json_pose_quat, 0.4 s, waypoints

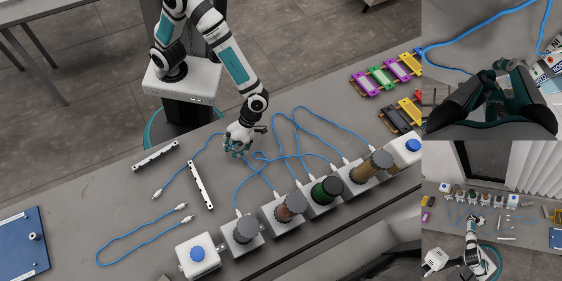R 387 324 82, 44 -24 -87, 76 -41 50, 24, tips 0 25 105, 16 -5 146, -16 -19 78, 5 -9 124, -16 -5 146. Base. Camera 832 339 1097, -42 -9 -90, -20 98 0
{"arm": {"position": [0.387, 0.324, 0.082], "rotation": [0.222, 0.830, 0.495, 0.131], "gripper": 0.024, "thumb": [0.000, 0.025, 0.105], "index": [0.016, -0.005, 0.146], "middle": [-0.016, -0.019, 0.078], "ring": [0.005, -0.009, 0.124], "little": [-0.016, -0.005, 0.146]}, "base": [0.000, 0.000, 0.000]}

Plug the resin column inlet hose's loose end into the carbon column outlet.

{"arm": {"position": [0.388, 0.325, 0.082], "gripper": 0.031, "thumb": [0.000, 0.028, 0.100], "middle": [-0.013, -0.017, 0.093], "ring": [0.012, -0.017, 0.109]}, "base": [0.073, -0.097, 0.001]}
